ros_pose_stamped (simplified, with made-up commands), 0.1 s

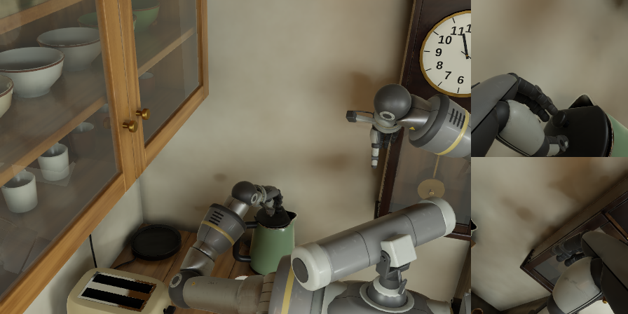R 429 53 588, 0 0 -100, 100 0 0, 81, tips 13 -10 103, 18 89 104, 3 90 105, -11 90 102, -24 88 86. L 624 322 243, 32 -11 -94, -88 32 -34, 26, tips 13 -20 104, 18 -59 105, 3 -59 105, -10 -59 102, -23 -61 92. Camera -676 90 1177, 84 23 -49, 27 -96 1
right_pose: {position: {x: 0.4286, y: 0.0532, z: 0.5883}, orientation: {x: 0.706, y: 0.708, z: 0.000, w: 0.000}}
right_gripper: {position: 0.0806}
right_thumb: {thumb_x: 0.0125, thumb_y: -0.0104, thumb_z: 0.1033}
right_index: {index_x: 0.0178, index_y: 0.0890, index_z: 0.1043}
right_middle: {middle_x: 0.0033, middle_y: 0.0896, middle_z: 0.1053}
right_ring: {ring_x: -0.0106, ring_y: 0.0899, ring_z: 0.1022}
right_little: {little_x: -0.0237, little_y: 0.0878, little_z: 0.0858}
left_pose: {position: {x: 0.6238, y: 0.3222, z: 0.2428}, orientation: {x: -0.565, y: 0.807, z: -0.141, w: 0.100}}
left_gripper: {position: 0.0264}
left_thumb: {thumb_x: 0.0126, thumb_y: -0.0199, thumb_z: 0.1043}
left_index: {index_x: 0.0176, index_y: -0.0587, index_z: 0.1053}
left_middle: {middle_x: 0.0033, middle_y: -0.0591, middle_z: 0.1053}
left_ring: {ring_x: -0.0104, ring_y: -0.0593, ring_z: 0.1022}
left_little: {little_x: -0.0232, little_y: -0.0615, little_z: 0.0920}

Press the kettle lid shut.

right_pose: {position: {x: 0.4283, y: 0.0532, z: 0.5887}, orientation: {x: 0.706, y: 0.708, z: 0.000, w: 0.000}}
left_pose: {position: {x: 0.6238, y: 0.3223, z: 0.2334}, orientation: {x: -0.565, y: 0.806, z: -0.141, w: 0.101}}
left_gripper: {position: 0.0265}
left_thumb: {thumb_x: 0.0122, thumb_y: -0.0200, thumb_z: 0.1041}
left_middle: {middle_x: 0.0033, middle_y: -0.0593, middle_z: 0.1054}
left_little: {little_x: -0.0233, little_y: -0.0620, little_z: 0.0920}
